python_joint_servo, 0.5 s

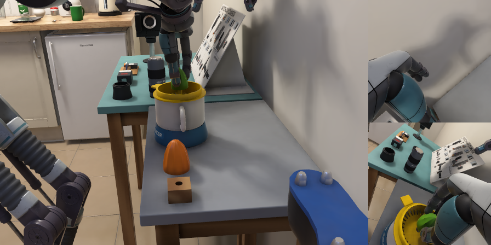R joints -31 128 47 127 -59 30 139, 537 -88 168, 3 4 -100, 2 100 5, 29, tips 22 32 153, 30 81 155, 6 82 154. L joints 117 46 -73 128 62 -96 76, 637 87 311, 0 0 -100, -100 0 0, 119, tips 22 14 152, 30 -130 154, 6 -130 154. Torso joints 424. Camera 678 -904 399, -14 91 -40, 99 14 -4
right.servo_j([-0.538, 2.241, 0.827, 2.214, -1.027, 0.521, 2.430])
right.gripper.move(0.029)
right.move_thumb(0.022, 0.032, 0.153)
right.move_index(0.030, 0.081, 0.155)
right.move_middle(0.006, 0.082, 0.154)
left.servo_j([2.040, 0.797, -1.272, 2.228, 1.087, -1.683, 1.334])
left.gripper.move(0.119)
left.move_thumb(0.022, 0.014, 0.152)
left.move_index(0.030, -0.130, 0.154)
left.move_middle(0.006, -0.130, 0.154)
torso.move(0.424)

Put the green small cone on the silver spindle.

right.servo_j([-0.405, 2.301, 0.659, 2.272, -1.206, 0.353, 2.774])
right.gripper.move(0.014)
right.move_thumb(0.022, 0.041, 0.151)
right.move_index(0.030, 0.075, 0.153)
right.move_middle(0.006, 0.080, 0.154)
left.servo_j([2.042, 0.796, -1.271, 2.227, 1.088, -1.684, 1.333])
